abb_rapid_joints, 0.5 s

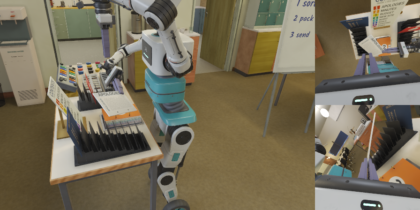R joints 45 58 -68 127 -59 37 -5, 296 13 1006, -12 94 -31, 52 -21 -83, 4. L joints 150 31 -111 94 -40 101 -118, 361 146 1267, 0 0 -100, 6 -100 0, 14. Torso joints 399. Base. Camera 425 1107 1540, -26 -83 -49, -96 29 3
T_ROB_R: MoveAbsJ [45.0,57.8,-68.4,126.7,-59.2,36.7,-4.5], vmax, fine, tool0;
T_ROB_R: g_MoveTo 4.4;
T_ROB_L: MoveAbsJ [149.5,31.4,-110.9,94.4,-40.3,100.5,-118.4], vmax, fine, tool0;
T_ROB_L: g_MoveTo 13.7;
Set_torso [398.9];
Set_base [0.0,0.0,0.0];

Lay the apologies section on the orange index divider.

T_ROB_R: MoveAbsJ [8.6,70.6,-54.5,129.9,-30.0,28.5,-39.7], vmax, fine, tool0;
T_ROB_R: g_MoveTo 0.5;
T_ROB_L: MoveAbsJ [149.6,31.3,-110.9,94.4,-40.3,100.5,-118.4], vmax, fine, tool0;
Set_base [-0.1,0.0,0.0];
